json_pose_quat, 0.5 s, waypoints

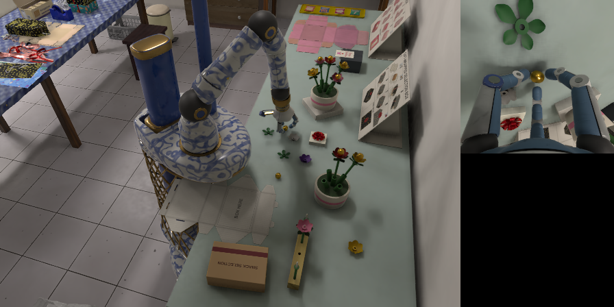R 109 434 27, -8 30 -95, -26 92 31, 31, tips 0 -23 147, 21 12 147, -21 12 147. Base. Camera 887 -537 1085, -55 45 -70, 67 74 -5
{"arm": {"position": [0.109, 0.434, 0.027], "rotation": [0.022, 0.135, -0.979, -0.154], "gripper": 0.031, "thumb": [0.000, -0.023, 0.147], "index": [0.021, 0.012, 0.147], "middle": [-0.021, 0.012, 0.147]}, "base": [0.000, 0.000, 0.000]}

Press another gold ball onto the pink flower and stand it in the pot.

{"arm": {"position": [0.109, 0.436, 0.020], "rotation": [0.020, 0.135, -0.979, -0.154], "gripper": 0.026, "thumb": [0.000, -0.020, 0.147], "index": [0.018, 0.010, 0.147], "middle": [-0.018, 0.010, 0.147]}}
